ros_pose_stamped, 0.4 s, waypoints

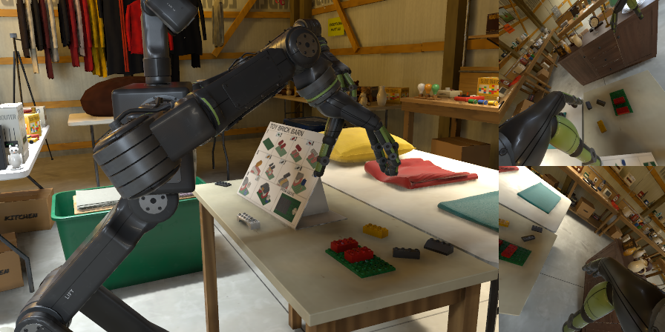R 377 -399 310, 0 0 -100, 100 0 0, 96, tips 15 -12 123, 21 106 124, 4 106 125, -13 107 122, -28 104 102. L 476 85 377, -1 -1 -100, -58 82 -1, 96, tips 15 12 123, 24 -105 125, 6 -106 125, -10 -40 66, -21 -39 59. Base. Camera 131 -1120 496, 9 97 -23, 99 -10 -3
right_pose: {position: {x: 0.3771, y: -0.3988, z: 0.3095}, orientation: {x: -0.707, y: -0.707, z: 0.000, w: 0.001}}
right_gripper: {position: 0.0960}
right_thumb: {thumb_x: 0.0149, thumb_y: -0.0120, thumb_z: 0.1231}
right_index: {index_x: 0.0211, index_y: 0.1056, index_z: 0.1242}
right_middle: {middle_x: 0.0039, middle_y: 0.1063, middle_z: 0.1253}
right_ring: {ring_x: -0.0125, ring_y: 0.1067, ring_z: 0.1216}
right_little: {little_x: -0.0282, little_y: 0.1044, little_z: 0.1022}
left_pose: {position: {x: 0.4762, y: 0.0849, z: 0.3768}, orientation: {x: 0.302, y: -0.953, z: 0.005, w: 0.004}}
left_gripper: {position: 0.0960}
left_thumb: {thumb_x: 0.0151, thumb_y: 0.0125, thumb_z: 0.1229}
left_index: {index_x: 0.0236, index_y: -0.1046, index_z: 0.1247}
left_middle: {middle_x: 0.0060, middle_y: -0.1065, middle_z: 0.1250}
left_ring: {ring_x: -0.0100, ring_y: -0.0404, ring_z: 0.0660}
left_little: {little_x: -0.0211, little_y: -0.0386, little_z: 0.0591}
base: {forward: 0.0000, left: 0.0000, turn_left: 0.000}

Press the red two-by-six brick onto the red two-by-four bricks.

right_pose: {position: {x: 0.3773, y: -0.3985, z: 0.3096}, orientation: {x: -0.707, y: -0.707, z: 0.001, w: 0.001}}
left_pose: {position: {x: 0.4670, y: 0.2254, z: 0.4110}, orientation: {x: 0.392, y: -0.920, z: 0.005, w: 0.004}}
left_thumb: {thumb_x: 0.0156, thumb_y: 0.0118, thumb_z: 0.1234}
left_index: {index_x: 0.0236, index_y: -0.1053, index_z: 0.1244}
left_middle: {middle_x: 0.0060, middle_y: -0.1067, middle_z: 0.1250}
left_ring: {ring_x: -0.0101, ring_y: -0.0401, ring_z: 0.0657}
left_little: {little_x: -0.0206, little_y: -0.0388, little_z: 0.0583}
base: {forward: 0.0000, left: 0.0001, turn_left: 0.000}
